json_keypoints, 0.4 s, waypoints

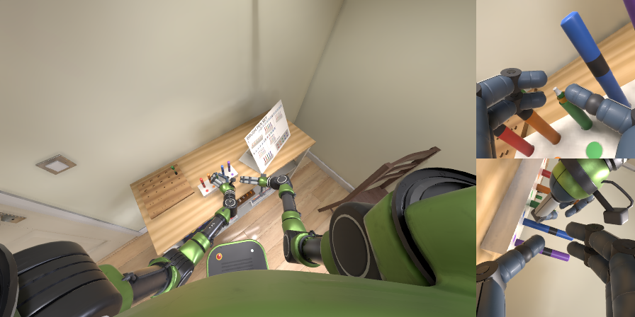R 493 -100 90, 27 96 0, -41 12 90, 22, tips 0 -20 145, 12 19 147, -12 19 147. L 549 50 103, 89 46 1, 35 -66 -67, 17, tips 0 17 129, 12 -16 131, -12 -16 131. Base. Camera 102 -11 939, 54 -8 -84, -15 -99 0
{"right": {"points": [461.0, -215.4, 90.9, 501.7, -102.2, 71.5, 484.3, -97.3, 109.3], "thumb": [0.0, -20.0, 145.4], "index": [11.5, 19.0, 146.9], "middle": [-11.5, 19.1, 146.9]}, "left": {"points": [442.5, -5.2, 101.4, 555.5, 37.7, 90.3, 542.9, 61.7, 114.7], "thumb": [0.0, 17.5, 129.5], "index": [11.5, -16.2, 130.7], "middle": [-11.5, -16.0, 131.0]}, "base": [0.0, 0.0, 0.000]}

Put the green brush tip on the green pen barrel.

{"right": {"points": [460.8, -214.9, 90.1, 501.5, -101.6, 71.5, 484.1, -96.9, 109.3], "thumb": [0.0, -20.3, 145.5], "index": [11.5, 19.1, 146.8], "middle": [-11.5, 18.5, 146.9]}, "left": {"points": [413.2, -20.9, 150.6, 526.2, 21.9, 139.5, 513.5, 46.1, 164.0], "thumb": [0.0, 17.7, 129.6], "index": [11.5, -16.4, 130.7], "middle": [-11.5, -16.1, 130.9]}, "base": [-0.1, -0.2, 0.000]}
